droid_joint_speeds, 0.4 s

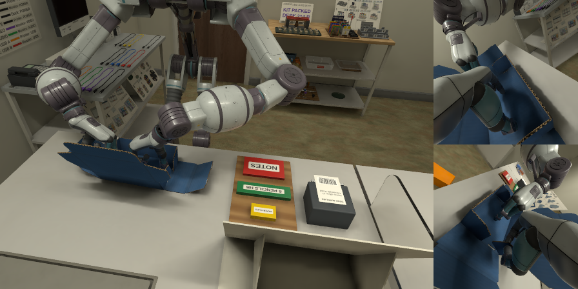R joints 61 37 -37 103 67 -68 -56, 721 -112 53, 33 0 -94, 4 100 1, 0, tips 23 46 133, 28 65 136, 9 55 80. L joints 81 37 -67 95 87 -63 -47, 672 30 22, 2 -1 -100, 5 100 -1, 52, tips 23 -6 153, 21 -103 154, 8 -54 91. Torso joints 433. Base. Camera 1353 363 681, -79 -11 -61, -16 99 3

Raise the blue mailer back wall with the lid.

[-0.22, 0.08, -0.01, 0.18, -0.25, 0.27, -0.04, 1.00, 0.000, 0.000, 0.000, 0.000, 0.000, 0.000, 0.000, 0.000, 0.000, 0.00, 0.00, 0.00, -0.01, 0.00, 0.00, 0.00, 0.59, 0.000, 0.000, 0.000, 0.000, 0.000, 0.000, 0.000, 0.000, 0.000, 0.000, 0.000, 0.000, 0.000]
